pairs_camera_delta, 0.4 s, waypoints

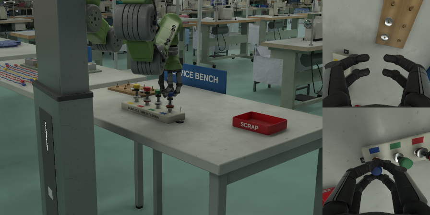R 34 -53 1744, 1 97 25, -48 -22 85, 0, tips 19 1 142, 18 6 147, -18 3 145, -18 -4 145. L -74 -193 2068, 0 97 25, 58 -21 79, 28, tips 18 22 131, 18 -22 130, -18 -22 130, -18 22 130. Base. Camera 1313, 0 -97 -25

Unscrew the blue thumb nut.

R: position x=-1 y=+0 z=-1 rotation rx=-0.3 ry=-50.9 rz=-13.2 thumb thumb_x=-1 thumb_y=+22 thumb_z=-16 index index_x=+0 index_y=-41 index_z=-33 middle middle_x=+0 middle_y=-38 middle_z=-30 ring ring_x=+0 ring_y=+38 ring_z=-30 | L: position x=-1 y=+0 z=+0 grip=+1 thumb thumb_x=+0 thumb_y=+0 thumb_z=+0 index index_x=+0 index_y=+0 index_z=+0 middle middle_x=+0 middle_y=+0 middle_z=+0 ring ring_x=+0 ring_y=+0 ring_z=+0 | base forward=+0 left=+0 turn_left=+0.0
